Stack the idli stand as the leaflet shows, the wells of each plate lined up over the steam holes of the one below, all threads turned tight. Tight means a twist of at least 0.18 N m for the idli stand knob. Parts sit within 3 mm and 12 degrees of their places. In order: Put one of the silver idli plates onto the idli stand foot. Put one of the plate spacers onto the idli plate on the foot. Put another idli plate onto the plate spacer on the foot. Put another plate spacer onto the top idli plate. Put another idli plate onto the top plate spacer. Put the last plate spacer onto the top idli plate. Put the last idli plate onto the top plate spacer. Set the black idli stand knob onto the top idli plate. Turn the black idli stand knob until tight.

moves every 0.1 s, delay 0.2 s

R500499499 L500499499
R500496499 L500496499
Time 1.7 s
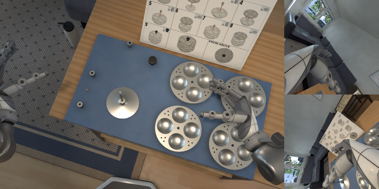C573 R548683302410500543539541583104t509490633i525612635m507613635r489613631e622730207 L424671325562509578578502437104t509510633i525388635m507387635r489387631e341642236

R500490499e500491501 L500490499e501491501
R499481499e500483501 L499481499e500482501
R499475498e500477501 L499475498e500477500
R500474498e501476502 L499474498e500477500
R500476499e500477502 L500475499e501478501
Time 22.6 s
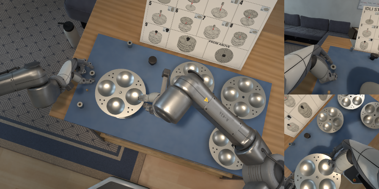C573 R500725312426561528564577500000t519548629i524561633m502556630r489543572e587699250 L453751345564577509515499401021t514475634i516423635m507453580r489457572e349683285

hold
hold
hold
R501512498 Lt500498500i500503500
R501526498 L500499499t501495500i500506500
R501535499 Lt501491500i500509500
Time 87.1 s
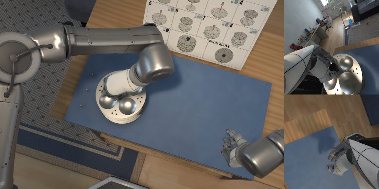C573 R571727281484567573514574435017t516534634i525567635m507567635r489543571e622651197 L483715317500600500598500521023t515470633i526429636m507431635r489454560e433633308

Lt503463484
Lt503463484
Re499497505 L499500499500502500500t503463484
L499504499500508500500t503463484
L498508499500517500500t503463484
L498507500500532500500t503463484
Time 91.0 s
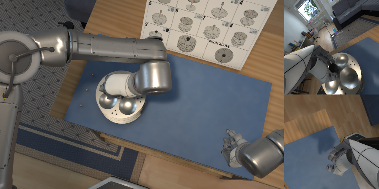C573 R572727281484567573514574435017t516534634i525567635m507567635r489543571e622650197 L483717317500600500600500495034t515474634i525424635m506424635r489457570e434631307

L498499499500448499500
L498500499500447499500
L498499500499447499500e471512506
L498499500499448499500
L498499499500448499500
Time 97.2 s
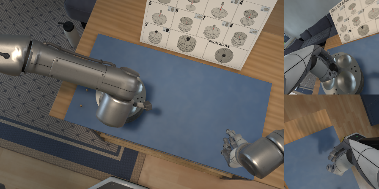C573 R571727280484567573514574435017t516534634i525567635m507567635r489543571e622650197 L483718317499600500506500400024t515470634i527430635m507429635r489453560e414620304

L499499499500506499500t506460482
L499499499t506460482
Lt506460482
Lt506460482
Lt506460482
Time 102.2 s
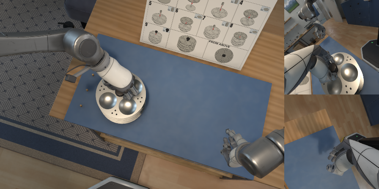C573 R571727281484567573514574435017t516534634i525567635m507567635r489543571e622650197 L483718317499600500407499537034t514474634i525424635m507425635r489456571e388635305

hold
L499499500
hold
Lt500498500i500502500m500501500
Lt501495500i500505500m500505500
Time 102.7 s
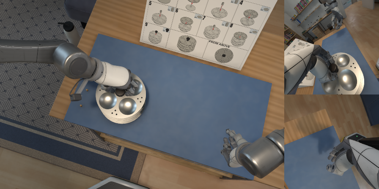C573 R571727281484567573514574435017t516534634i525567635m507567635r489543571e622650197 L483718317500600500400500500034t514474634i525424635m507425635r489456571e385625301

hold
Lt501495500i501500500m500505500
Lt501492498i500504499m500503499
Lt502476492i499512496m500510495r500500497
Lt504465485i497518494m499516492
Lt504466486m499516493r500500497
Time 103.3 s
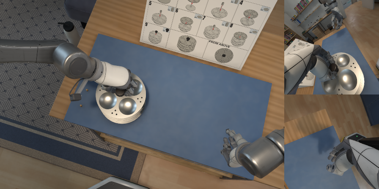C573 R571727281484567573514574435017t516534634i525567635m507567635r489543571e622650197 L483718317500600500400500501027t515471634i526428635m507428636r489456571e385625301

Lt504465486i497519494m499517493r500500497
Lt504465485r500500497
L500499499500501500500t504464485i498520494m500517493r500500497
L500501499500507500500t504463484i497520493m500518492r500499497
L499503499501517500500t504462483r500499497
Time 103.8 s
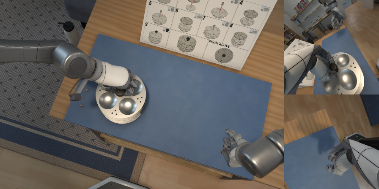C573 R571727281484567573514574435017t516534634i525567635m507567635r489543571e622650197 L483718317500600500400500501024t515469634i526428635m506429635r489456565e385625301

L499504499501533500500t504460482i497520493r500499497e505530513
L499504499500547501500t504461482i497521493m499519492r500499498
L499504499499554501500t504461482
L499504499499556500500t504461483r500499499
L499503499500556500500t504461483
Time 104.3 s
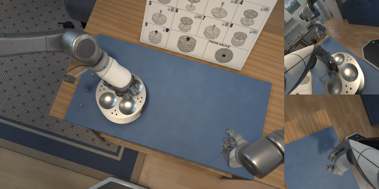C573 R571727280484567573514574435017t516534634i525567635m507567635r489543571e622650197 L483718317500600501415500553024t515469634i526429635m507429635r489455561e387635305

L499503498500555501500t504461483
L499504498500555501500t504461482e555507508
L498504499501556501500t504461482e554502504
L498503499501556501500t504461483e550498500
L498503499501555502500t504461483
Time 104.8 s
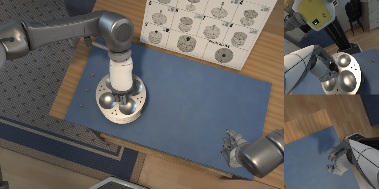C573 R572727281484567573514574435017t516534634i525567635m507567635r489543571e622650197 L483718317502600499501500600024t515469634i525429635m506429635r489454560e410643312

L498504499501555502500t504461482
L498504499501555501500t504461482
L497503499501555501500t504461482
L497503500501556501500t504461482e518484493
L498504500501556501500t504460482m500518492
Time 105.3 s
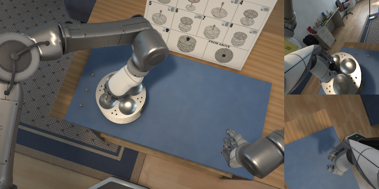C573 R572727280484567573514574435017t516534634i525567635m507567635r489543571e622650197 L484718317501600500586499551024t515469634i525429635m506430635r489454560e430639310

L498503500501555501500t504460482
L498503501500555500500t504460482
L498504501500556500500t504460482e489482495
L498503501500555500500t504460482e482481495
L498503501500555500500t504460482
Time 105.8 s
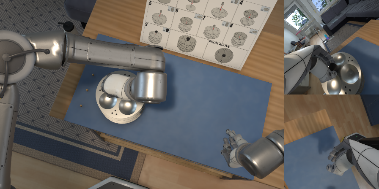C573 R571727280484567573514575435017t516534634i525567635m507567635r489543571e622650197 L483718317500600499588499453024t515470634i526429635m507430635r489454560e432629307

L498504501500555500500t504460482
L499503501501555500500t504460482i497520493
L499503501500556500500t504460482e453495496
L499503500500552499500t504460482
L499501500500533499500t504460482m498517492
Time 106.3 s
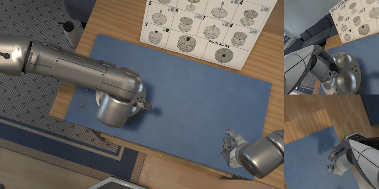C573 R571727280484567573514575435017t516534634i525567635m507567635r489543571e622650197 L483718317499600500506500400024t515470634i526429635m507430635r489454560e416621305

L499499500t504460482
Lt504460482
Lt504460482
Lt504460482
Lt504460482
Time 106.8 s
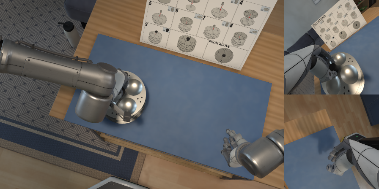C573 R572727281484567573514574435017t516534634i525567635m507567635r489543571e622650197 L483718317499600500467500405024t515470634i525429635m505430634r489454560e402620303

Lt502469488i498515495m500513495
Lt500489498i499505499m500505499
Lt500501500i500499500m500499500
hold
Li500499500
Lt500500499i500499500m500499500
Lt500501500i500497500m500497500
Lt500502500i500496500m500496500
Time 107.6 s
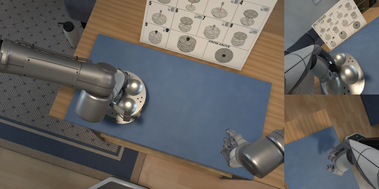C573 R571727281484567573514574435017t516534634i525567635m507567635r489543571e622650197 L483718317500600500468500405028t515473634i526428635m505429635r489454560e402620303

Lt500502500i500498500
Li500501500m500500499
L499499499500497500500i500501500m501501500r500502505
L499499499500479500500m501500501r500501506
L499499500500459500500t500499500r500501506e541500505
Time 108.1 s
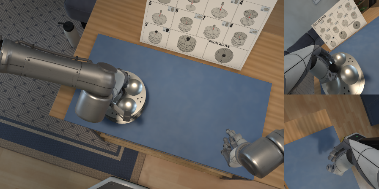C573 R571727281484567573514574435017t516534634i525567635m507567635r489543571e622650197 L483718317500600500468500405034t514475634i526425635m505425634r489454561e402620303

L500500500501450500500r500501506
L500500499501448501500
L499500499500447501500
L498499499500447501500r500500501e536513503
L498500499500448501500
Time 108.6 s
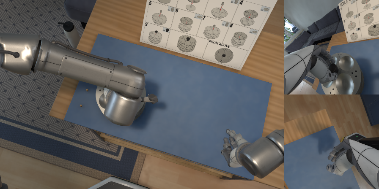C573 R572727280484567573514574435017t516534634i525567635m507567635r489543571e622650197 L483718317500600500544500410033t515474634i526425635m506425635r489456570e420621305

L499500499500448501500
L499500499500447500500
L499500500500447500500
L498500500499448500500
L498500499499448500500e497519506
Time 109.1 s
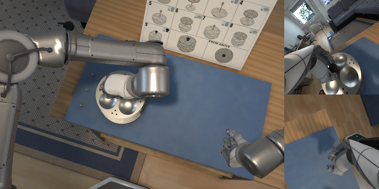C573 R572727281484567573514574435017t516534634i525567635m507567635r489543571e622650197 L483718317500600500599500486033t515474634i526425635m506425635r489456571e433630307

L498500499500448500500
L498500500500448500500
L498500500500447499500
L498499500500447499500
L498499500499447499500
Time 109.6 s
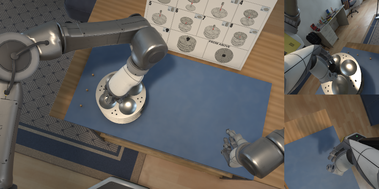C573 R572727280484567573514574435017t516534634i525567635m507567635r489543571e622650197 L483718317499600500568500573033t515474634i526425635m506425635r489456571e429640311

L498500499499448499500e462506502
L498499499500448499500
L498499499500447499500
L498499500500447498500
L498499500500447498500
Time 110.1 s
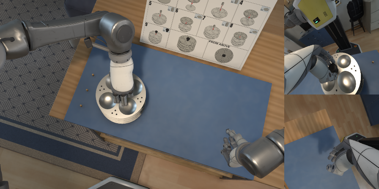C573 R571727281484567573514574435017t516534634i525567635m507567635r489543571e622650197 L483718317499600501478499598033t515474634i526425635m506425635r489456571e410642312

L498499500500447498500e459486486
L499498499500447498500
L499498499500448498500
L499498499500451498500
L499498499501469498500
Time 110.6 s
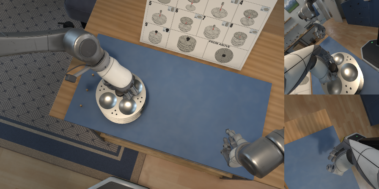C573 R571727281484567573514574435017t516534634i525567635m507567635r489543571e622650197 L483718317499600500407499537033t515474634i526425635m506425635r489456571e388636306

L499498499501489499500
hold
hold
Li500502500m500502500
Lt501496500i500505500m500505500
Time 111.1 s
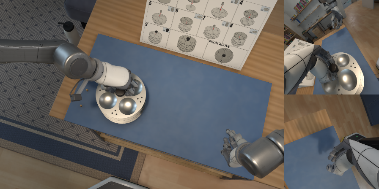C573 R571727281484567573514574435017t516534634i525567635m507567635r489543571e622650197 L483718317500600500400500501033t515474634i526425635m506425635r489456571e386625301

Lm500505500
Li500500499m500502500
Lt500495499i499504499m500504498
Lt502479494i498512497m500511495r500500498
Lt503471490i498516496m500515494r500500497
Lt502473490r500500497
